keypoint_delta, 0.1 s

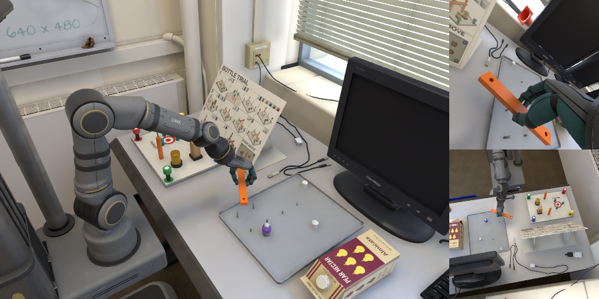R 48 692 762, 0 100 0, 100 0 1, 17, tips 12 25 104, 20 54 105, 5 55 105. Base. Camera 1541, -1 60 80, 100 1 0

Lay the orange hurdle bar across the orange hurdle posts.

R479493525514501498484501506t502513496i499492498m499493498 B500500500
